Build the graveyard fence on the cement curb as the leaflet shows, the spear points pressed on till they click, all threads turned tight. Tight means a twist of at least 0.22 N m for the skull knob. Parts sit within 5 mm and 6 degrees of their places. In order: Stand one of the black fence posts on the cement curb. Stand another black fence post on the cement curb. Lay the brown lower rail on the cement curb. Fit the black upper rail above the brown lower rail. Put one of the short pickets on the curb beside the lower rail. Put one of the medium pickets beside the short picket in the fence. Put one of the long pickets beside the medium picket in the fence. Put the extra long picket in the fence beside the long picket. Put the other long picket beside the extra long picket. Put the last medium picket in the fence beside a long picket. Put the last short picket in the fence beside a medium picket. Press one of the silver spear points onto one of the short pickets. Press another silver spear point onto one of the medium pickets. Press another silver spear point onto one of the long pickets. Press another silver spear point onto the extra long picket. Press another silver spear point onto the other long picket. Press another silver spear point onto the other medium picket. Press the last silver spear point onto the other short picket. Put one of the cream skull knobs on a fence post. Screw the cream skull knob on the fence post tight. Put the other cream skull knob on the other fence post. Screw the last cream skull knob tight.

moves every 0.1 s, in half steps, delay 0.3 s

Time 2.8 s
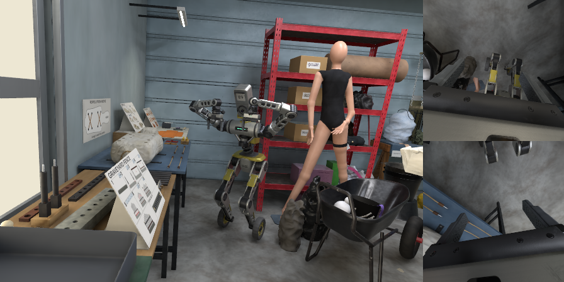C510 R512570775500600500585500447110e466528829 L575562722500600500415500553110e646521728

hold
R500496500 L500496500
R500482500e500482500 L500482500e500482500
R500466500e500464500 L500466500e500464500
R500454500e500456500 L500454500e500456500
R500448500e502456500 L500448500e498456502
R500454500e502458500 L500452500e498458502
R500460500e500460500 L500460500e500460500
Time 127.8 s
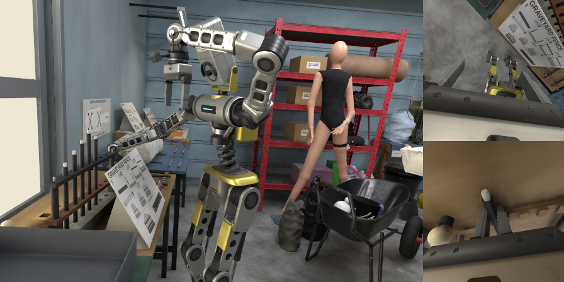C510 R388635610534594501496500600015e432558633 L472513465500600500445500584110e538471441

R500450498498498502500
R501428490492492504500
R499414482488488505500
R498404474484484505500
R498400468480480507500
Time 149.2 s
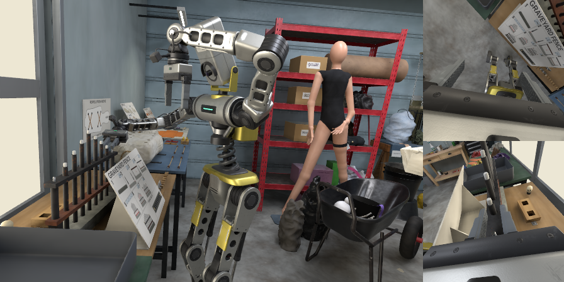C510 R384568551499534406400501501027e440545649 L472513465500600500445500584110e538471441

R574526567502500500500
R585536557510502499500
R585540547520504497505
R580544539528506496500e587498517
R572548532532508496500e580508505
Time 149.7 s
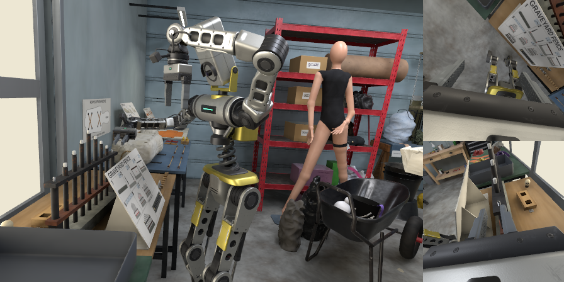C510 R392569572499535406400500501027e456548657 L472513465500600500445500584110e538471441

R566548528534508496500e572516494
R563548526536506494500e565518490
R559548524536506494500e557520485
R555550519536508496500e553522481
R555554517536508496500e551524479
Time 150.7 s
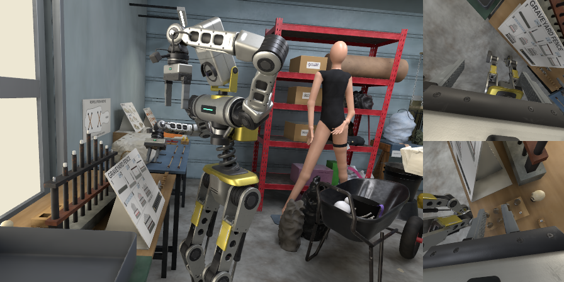C510 R428596589492582443401502516032e496556654 L472513465500600500445500584110e538471441

R520564493514502499500e509514485
R507546490508502498500
R502520494
R500504498500500500500
hold
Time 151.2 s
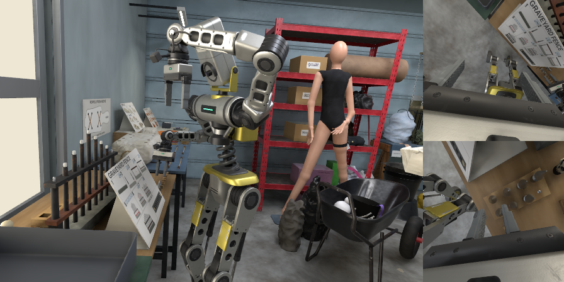C510 R440614589492594465402500521032e504561648 L472513465500600500445500584110e538471441

hold
R496528492
R493556482
R493558478
R495548482
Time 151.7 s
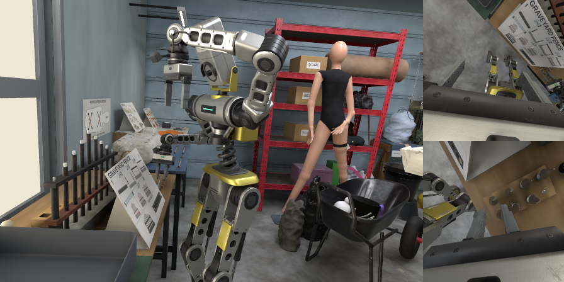C510 R440618588492594467402500522032e504563647 L472513465500600500445500584110e538471441

R497540486
R499532490
R498518494
hold
hold
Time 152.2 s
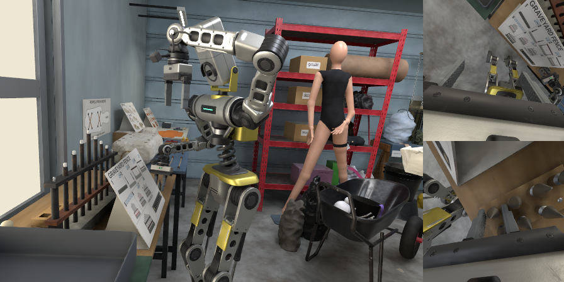C510 R438632583492594467402500522032e502569642 L472513465500600500445500584110e538471441

hold
R500500500500500500468
hold
hold
hold
R500486500
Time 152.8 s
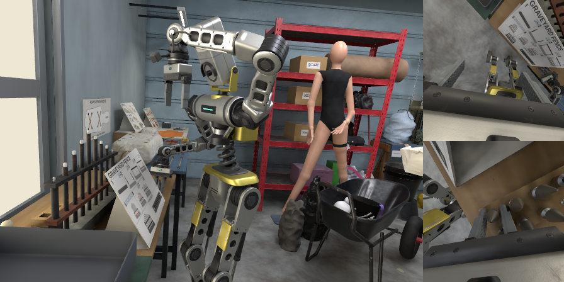C510 R438633583492594467402500522021e501570641 L472513465500600500445500584110e538471441

R500462500
R500440502498500498500e497490512
R500422504494500494500e491486517
R500410504487498487500e481484523
R498402504479498481500
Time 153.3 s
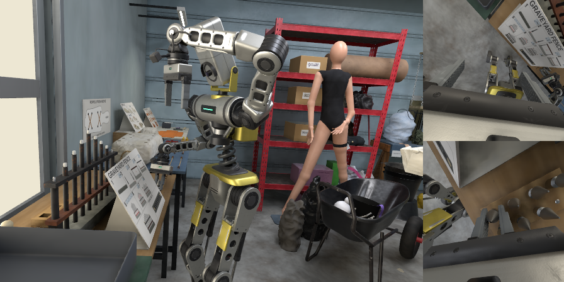C510 R438627583492594466402500522020e501569642 L472513465500600500445500584110e538471441

R496398500475500476500
R492396492473500474500
R489398481474502472500
R486398471474502472500
R480400459474502472500
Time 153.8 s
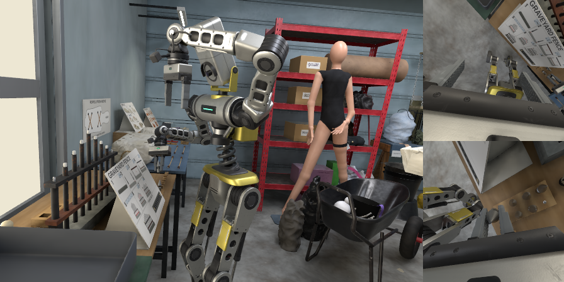C510 R438601583507587452404519520020e495565648 L472513465500600500445500584110e538471441

R477402449476502472500
R476406440477504475500
R474412434479504477500
R472420428483504479500
R471426424485504483500
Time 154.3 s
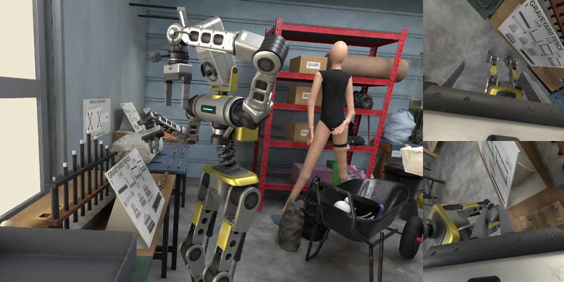C510 R433574573526570434413546515020e474566649 L472513465500600500445500584110e538471441

R467432418487506485500
R465438414491506485500e406468466
R465444414495506488500e409470454
R465452412496506492500e415478441
R463458410498506494500e422488425
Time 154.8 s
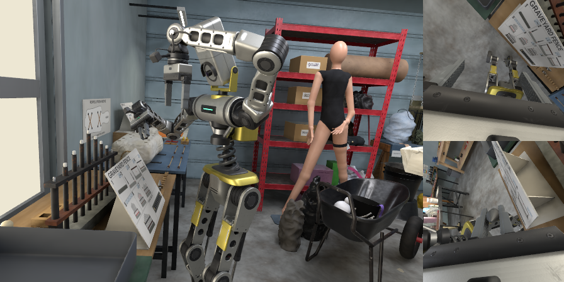C510 R425553552535555424423563511020e447559645 L472513465500600500445500584110e538471441

R461462408500506496500e429494410
R460468403504506500500e436492400
R460474401508506502500e442484394
R460480401510506505500e450476395
R458486401512508507500e458470395
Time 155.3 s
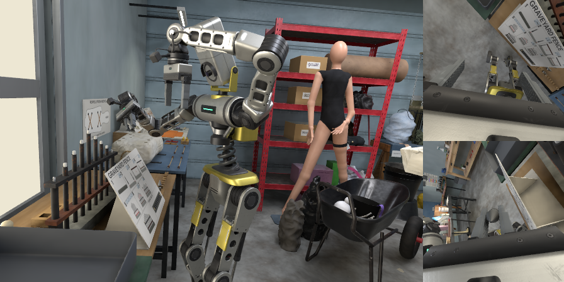C510 R416541528535553423428568514020e424554626 L472513465500600500445500584110e538471441

R456492401515508509500
R456498401519508513500
R454504403521508517500
R452512405523508519500
R453520409527508524500
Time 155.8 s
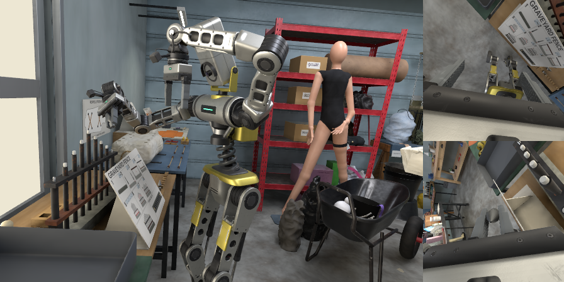C510 R405537501528564428426562526020e412546597 L472513465500600500445500584110e538471441

R455528417527508526500
R456534429527506526500
R459538441527506526500
R461540450528506528500
R462544458528506528500
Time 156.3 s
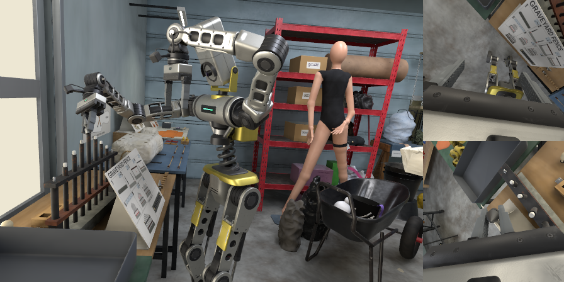C510 R392542477510582444419539543020e410530570 L472513465500600500445500584110e538471441

R468548468527506526500
R473552478521504523500
R481552487515502517500
R490548493508500508500
R498534498
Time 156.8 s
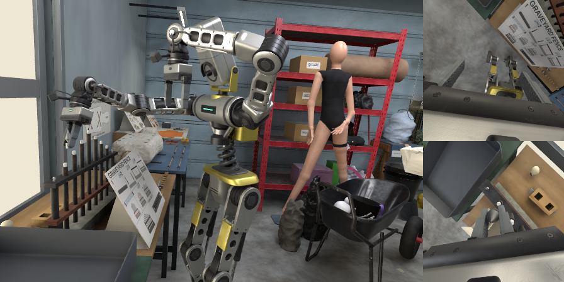C510 R383553466487593466416508554020e420519549 L472513465500600500445500584110e538471441

R500518500
hold
hold
hold
hold
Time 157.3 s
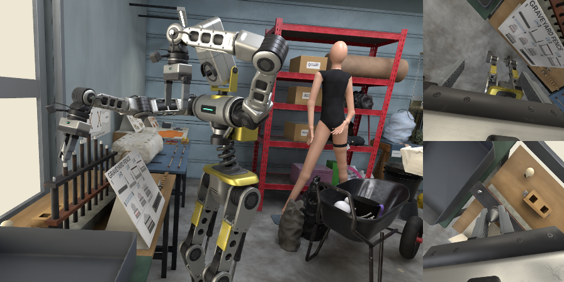C510 R381562465481594471416500555020e424521544 L472513465500600500445500584110e538471441

hold
R500504500504500500500
R500510500
R500510500504500500500
R500512500
R500510498
R500512500
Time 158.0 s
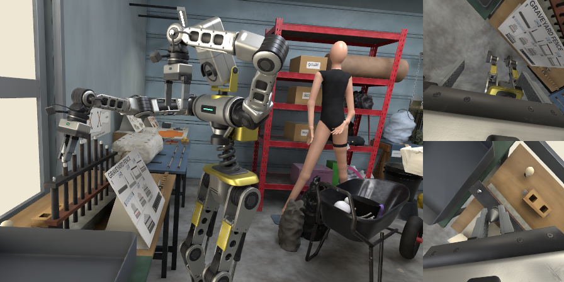C510 R381564465481594473416499554020e425520543 L472513465500600500445500584110e538471441

R500512500
R500512502
R500510500
R498510500
R500510500
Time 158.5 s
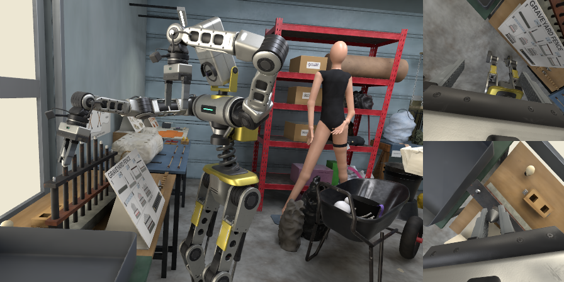C510 R381567465481595474416499554020e426521542 L472513465500600500445500584110e538471441

R500514502
R500518502
R500522502
R498502500500500500500
R498502502502500498500
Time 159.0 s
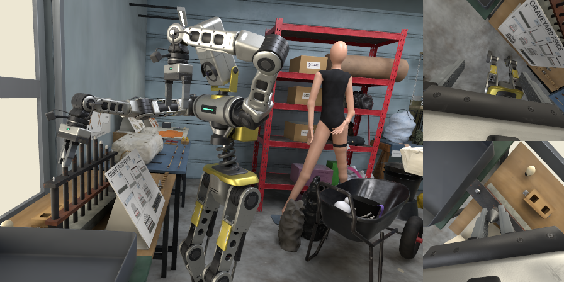C510 R381567465481594473416499554020e426522542 L472513465500600500445500584110e538471441

hold
R502500500
hold
hold
R500500502500502500512
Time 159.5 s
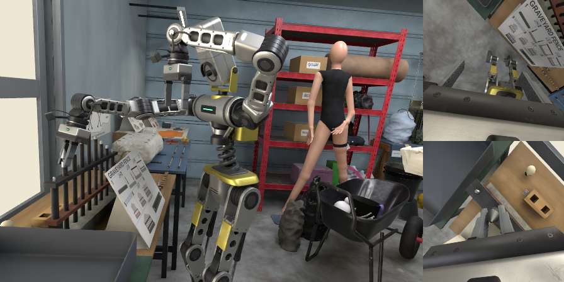C510 R381568465481594473416499554020e426522542 L472513465500600500445500584110e538471441

hold
R500500500500500498500
hold
R502496500
R506476508
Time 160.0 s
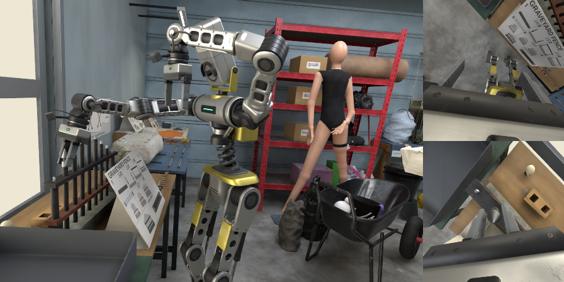C510 R381568465481595473416499555032e425522543 L472513465500600500445500584110e538471441

R507454514
R511434519500502498500
R515422523502504496500
R516414535504508492500
R515414551507510490500
